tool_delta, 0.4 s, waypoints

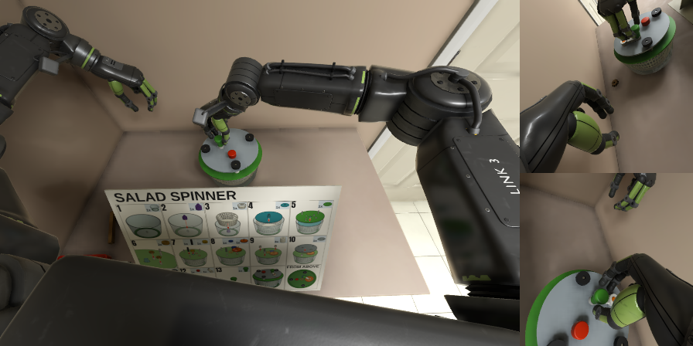R -117 395 388, 0 100 0, -77 0 64, 31, tips 15 23 124, 24 69 125, 6 69 126, -10 42 58, -22 41 52. L -353 366 486, 0 100 0, -97 0 -22, 27, tips 15 -26 125, 23 -68 125, 6 -68 126, -10 -41 66, -21 -39 59. Base. Head 9 56. Camera 561, 0 83 56, 100 0 0

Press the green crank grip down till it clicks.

R500500494500499500502t500500500i500501500m501501500r500500505l501499505 L501500500500500500499t500499500i500500500m500499500r500500500l500500499 B500500500 E502500
